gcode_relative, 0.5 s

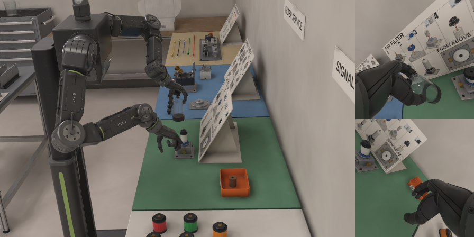R 369 -204 181, 0 0 -100, 96 26 0, 44, tips 13 11 104, 20 68 105, 5 68 105, -9 34 56, -18 33 50. L 394 208 204, 0 -1 -100, -94 -34 0, 45, tips 13 -11 105, 20 -69 105, 5 -69 105, -8 -34 48, -18 -34 44. Base. Camera 482 -1682 1002, -4 90 -42, 100 3 -5

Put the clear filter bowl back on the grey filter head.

T1 G91 G1 X0.5 Y-1.0 Z-0.4 A0.0 B0.0 C0.0 S43.9
T2 G91 G1 X19.3 Y-93.9 Z8.9 A0.2 B0.0 C4.5 S30.0
T2 M100 (thumb) 0.9 -13.5 -5.0
T2 M100 (index) -1.1 6.1 -1.0
T2 M100 (middle) 0.3 4.9 -1.9
T2 M100 (ring) -0.9 -1.4 -1.5
